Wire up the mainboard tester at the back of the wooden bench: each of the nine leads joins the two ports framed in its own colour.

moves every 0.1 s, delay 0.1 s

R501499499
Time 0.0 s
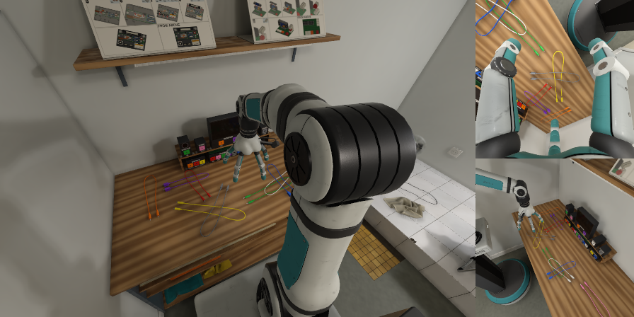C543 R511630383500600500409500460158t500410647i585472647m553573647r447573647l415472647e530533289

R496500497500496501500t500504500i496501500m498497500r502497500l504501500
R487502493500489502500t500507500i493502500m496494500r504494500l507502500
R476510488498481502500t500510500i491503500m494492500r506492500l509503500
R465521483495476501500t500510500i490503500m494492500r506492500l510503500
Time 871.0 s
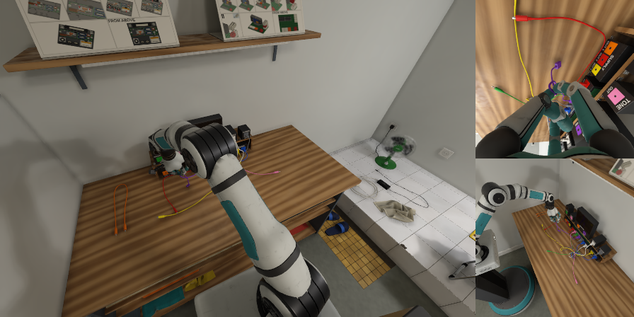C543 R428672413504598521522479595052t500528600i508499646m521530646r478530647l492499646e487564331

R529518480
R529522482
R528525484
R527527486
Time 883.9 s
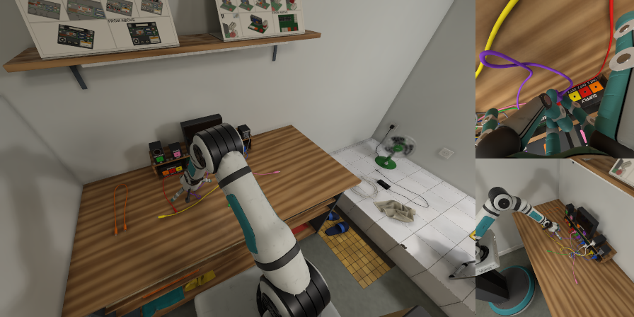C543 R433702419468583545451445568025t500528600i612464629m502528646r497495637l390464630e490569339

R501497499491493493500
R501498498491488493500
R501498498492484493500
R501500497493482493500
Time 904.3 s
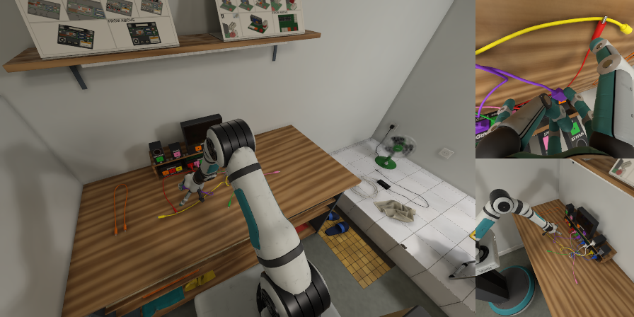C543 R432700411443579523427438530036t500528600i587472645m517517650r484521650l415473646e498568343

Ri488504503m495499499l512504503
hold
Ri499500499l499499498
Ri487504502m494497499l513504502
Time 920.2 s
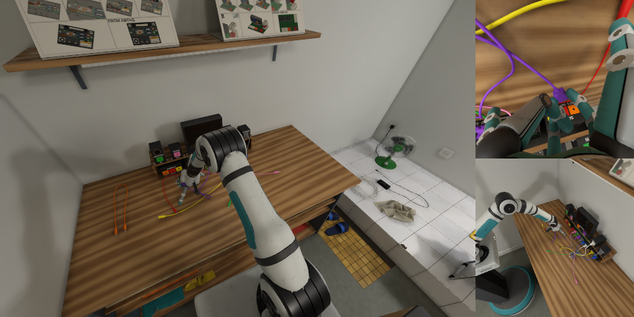C543 R430704419461590518418457539037t500528599i606465634m519520648r485518647l393465634e493575345

Ri492503505r503500500l508502505
Ri492503505r506500500l508503505
Ri492503504r507501500l508503504
Ri492502504r508500499l508503504
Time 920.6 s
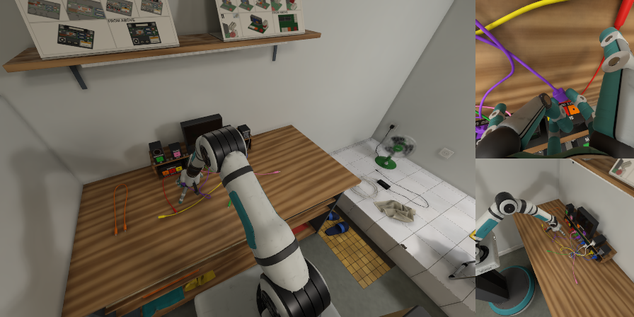C543 R430704419461590518418457539037t500528599i597469640m519520648r485519647l402468639e492575345

Ri492502504m496499499r508499498l508503504
Ri492502503r507497497l508503503
hold
Ri494502502r498501499l507502503
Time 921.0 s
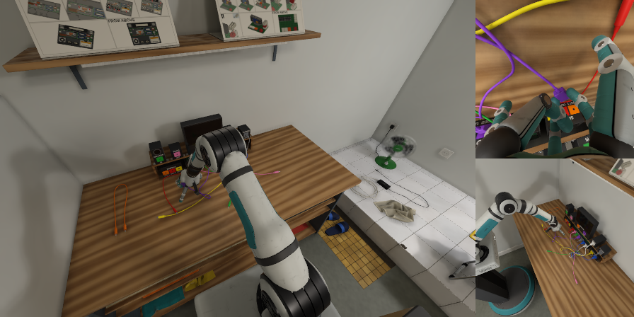C543 R430704419461590518418457539037t500528599i588471644m520520648r487519647l411471644e493575345

Ri492503503m495499499l508502503
Ri492503503m496499499l509502503
Ri492503503r503499500l509503503
Ri491503502r505499500l509503502
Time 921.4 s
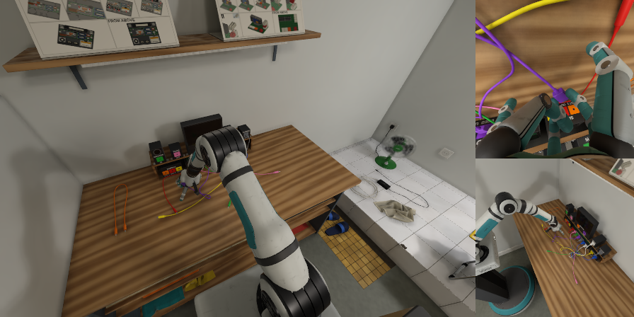C543 R430704419461590518418457539037t500528599i581474647m519520648r484519647l419474647e492575345

Ri491503502m497499499l509503502
Ri491503502r507499500l509503502
Ri491503501r508499498l509503501
Ri491503501r508498497l509503501
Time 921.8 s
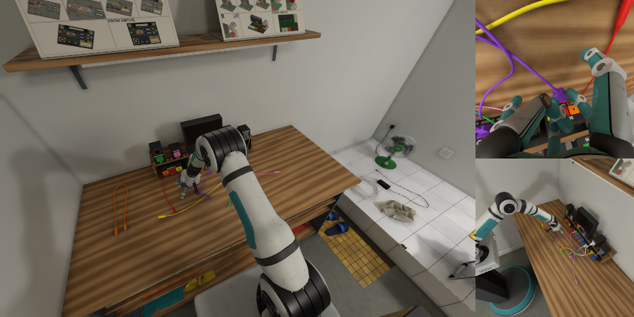C543 R430704419461590518418457539037t500528599i570477650m519519648r485519648l430477649e492575345

hold
hold
hold
Rt500500501i491503500r498501500l509503500
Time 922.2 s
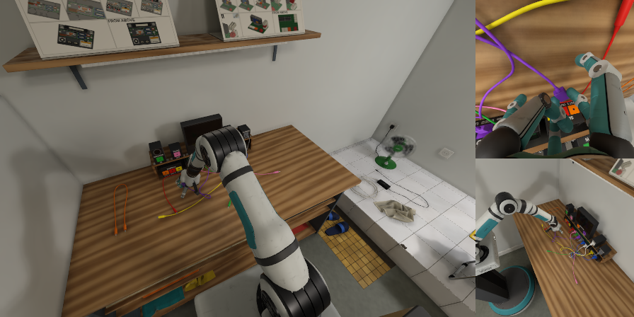C543 R430704419461590518418457539036t500528599i562480650m521519648r488518647l438480650e492575345

Rm496499499
Ri491503500r498502500
Ri491503499l506502500
Rt500500501i492503500r503501499l505502501
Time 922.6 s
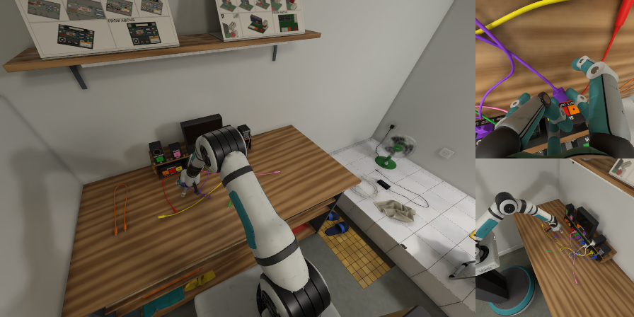C543 R430704419461590518418457539037t500528600i554483650m519519648r484519647l446482650e493575345

Ri493502500r506500499l505502501
Rt500500499i494502500m497499499r508499498l505502501
Rt500500499i494502500r508499499l506502500
hold
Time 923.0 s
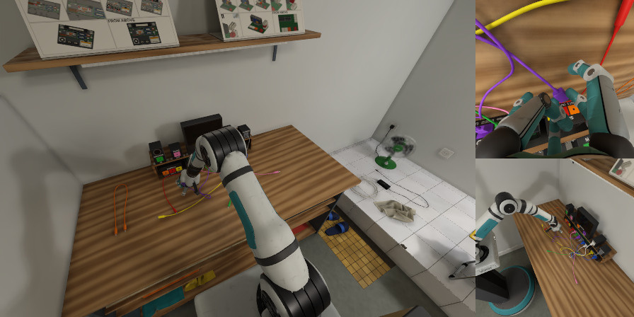C543 R430704419461590518418457539037t500528601i545485650m520519647r486519647l452484651e492575345

hold
Ri492503498r499500499l508503498
Rt500500501i494502499m496499499r499498499l506502500
Ri494502499r499497498
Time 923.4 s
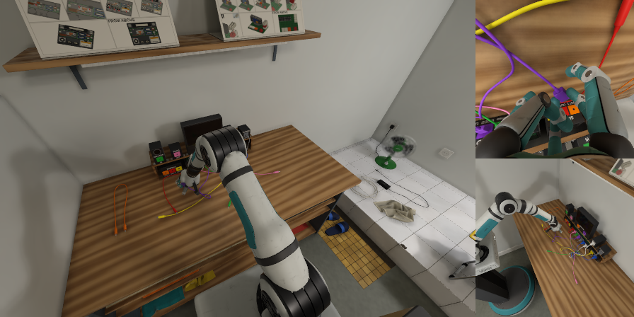C543 R430704419461590518418457539037t500528600i541487650m520519648r487519647l456486651e492575345

Ri496501500r502497499l504501501
Rt500500499i495501500r505498498l505501500
Ri495501500r507499499l506502499
Ri495502499m497499499l506502499
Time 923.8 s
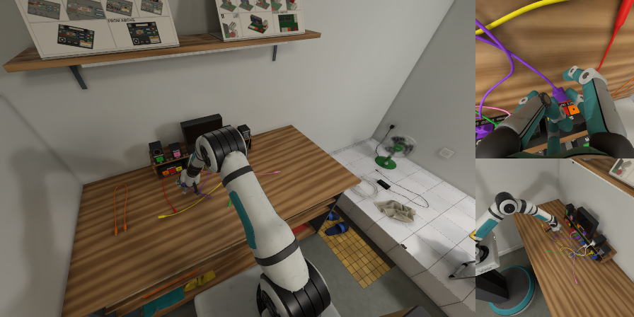C543 R430704419461590518418457539036t500528600i533489649m519519647r485516646l463488651e493575345

hold
hold
Rt500500501i496501500r501503500l504501500
Rr501505501
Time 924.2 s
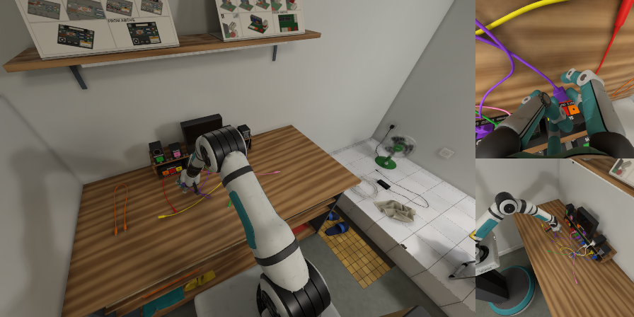C543 R430704419461590518418457539035t500528600i529491648m520518647r487516646l469490650e493575345

Rr501506501l503501500
Ri496501500r503504500l503501500
Rr505501499l503501500
Ri497501500r506497498l503501500
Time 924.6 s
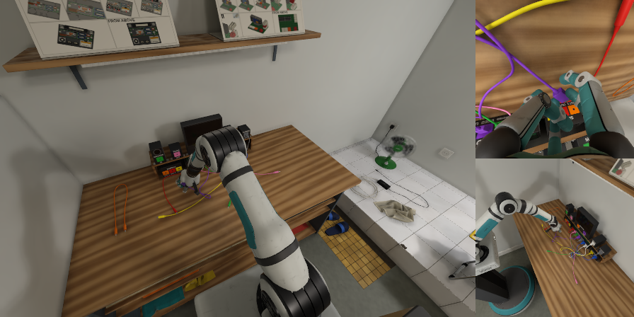C543 R430704419461590518418457539038t500528600i525492649m519519647r485522648l472491650e492575345

Rt500500501i497501500r506495497l503501500
hold
hold
hold
